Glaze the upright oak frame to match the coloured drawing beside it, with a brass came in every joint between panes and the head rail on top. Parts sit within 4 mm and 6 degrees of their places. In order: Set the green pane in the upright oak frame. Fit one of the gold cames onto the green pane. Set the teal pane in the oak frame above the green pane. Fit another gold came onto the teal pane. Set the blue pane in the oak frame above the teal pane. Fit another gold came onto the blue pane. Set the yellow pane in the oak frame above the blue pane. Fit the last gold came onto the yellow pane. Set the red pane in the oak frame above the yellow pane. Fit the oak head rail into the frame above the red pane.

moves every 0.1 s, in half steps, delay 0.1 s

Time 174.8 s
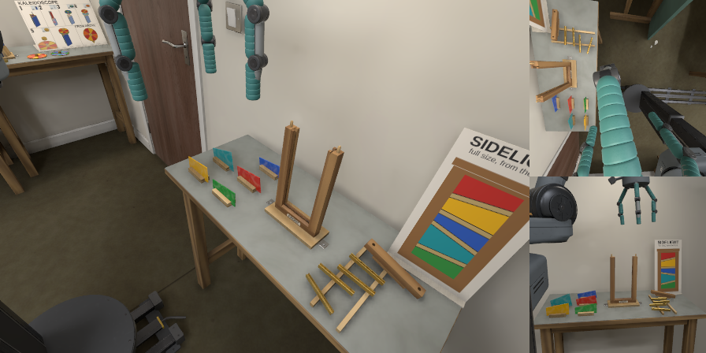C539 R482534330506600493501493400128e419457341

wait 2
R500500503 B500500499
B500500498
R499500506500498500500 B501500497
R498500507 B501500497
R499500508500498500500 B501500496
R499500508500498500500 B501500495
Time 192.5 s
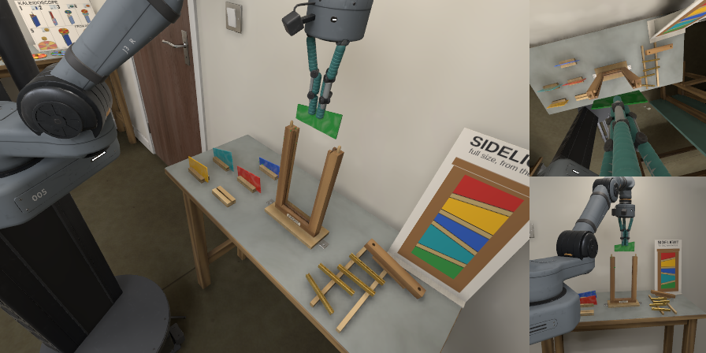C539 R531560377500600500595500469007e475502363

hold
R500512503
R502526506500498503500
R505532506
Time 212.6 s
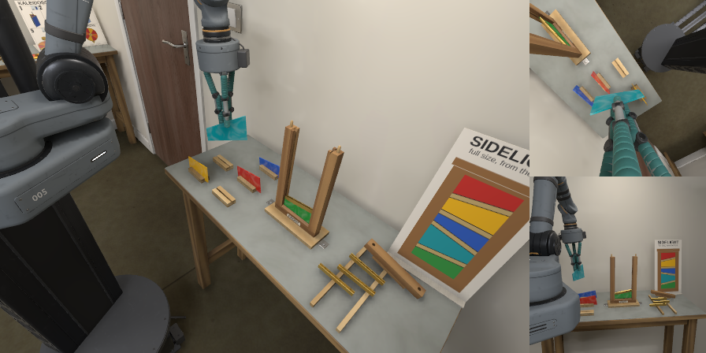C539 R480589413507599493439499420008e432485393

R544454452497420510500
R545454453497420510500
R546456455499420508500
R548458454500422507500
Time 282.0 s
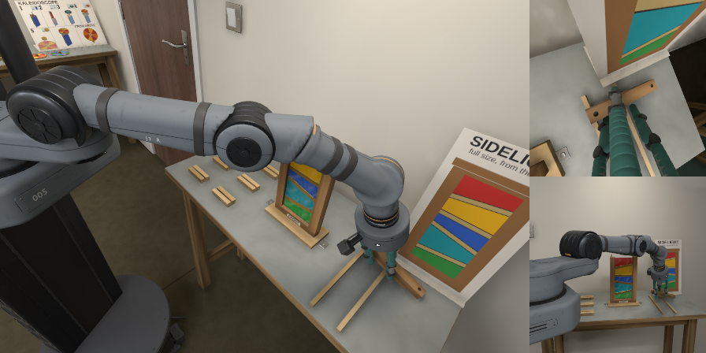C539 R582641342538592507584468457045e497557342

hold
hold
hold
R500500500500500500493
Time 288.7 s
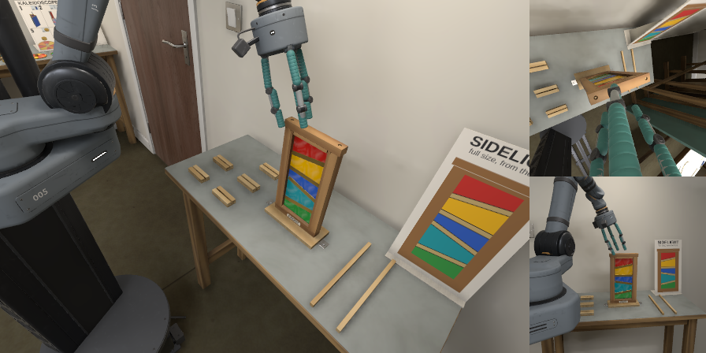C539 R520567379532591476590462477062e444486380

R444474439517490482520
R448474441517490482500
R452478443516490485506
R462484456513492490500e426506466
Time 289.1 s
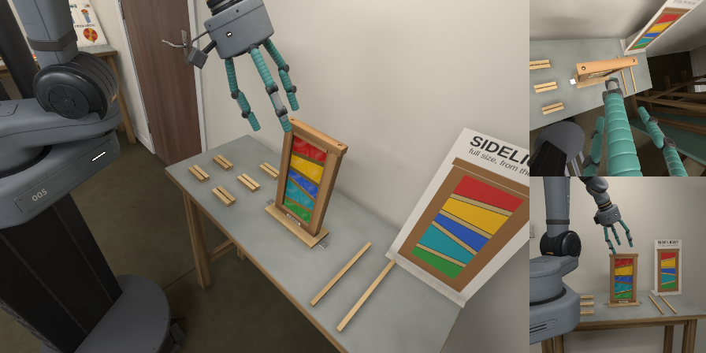C539 R509561366547588491585452479087e420480367

R473488471508494494500e453506508
R488494487503498498500e480502523
Re497500512
hold
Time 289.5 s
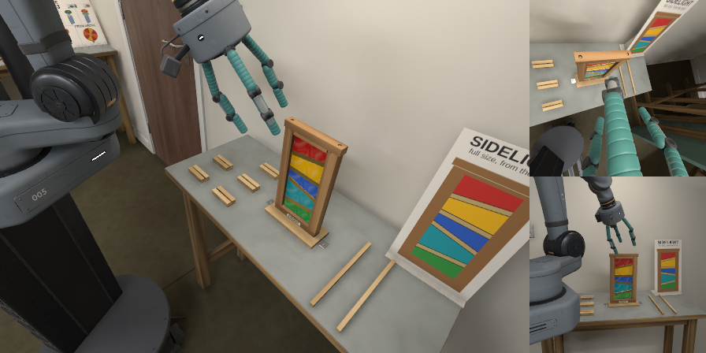C539 R504559361552585498583449479089e408482365

hold
hold
hold
hold
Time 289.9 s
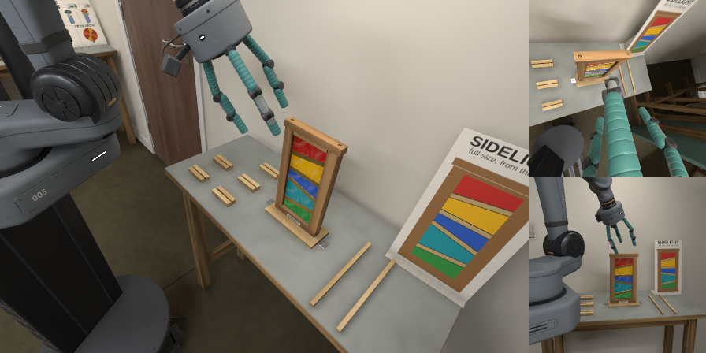C539 R504559361552586497583449479089e409482365

R500500500
R498500501
hold
hold
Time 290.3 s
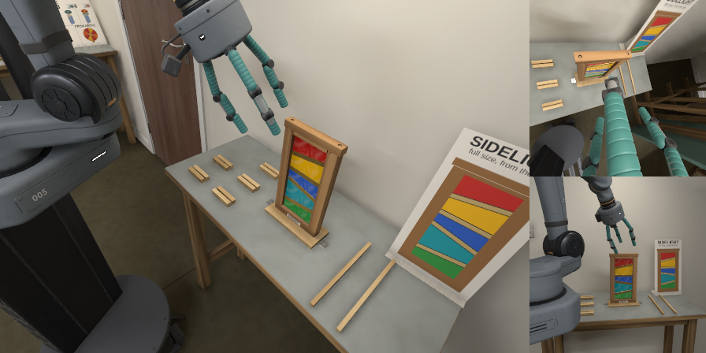C539 R504559361551586497583449479089e408482365

hold
hold
hold
hold
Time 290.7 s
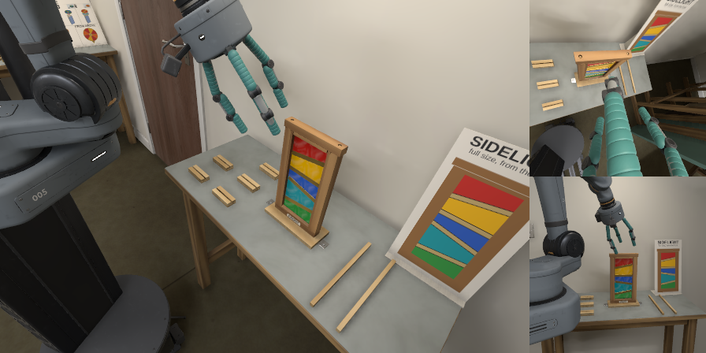C539 R504559361551586497584449479089e408482365

hold
hold
hold
hold
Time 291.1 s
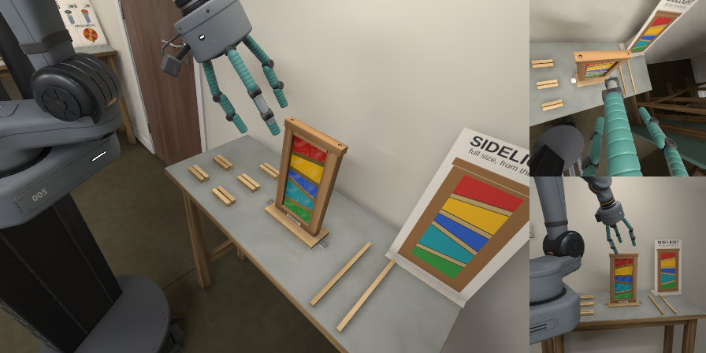C539 R504559361551586497584449479089e408482365

done
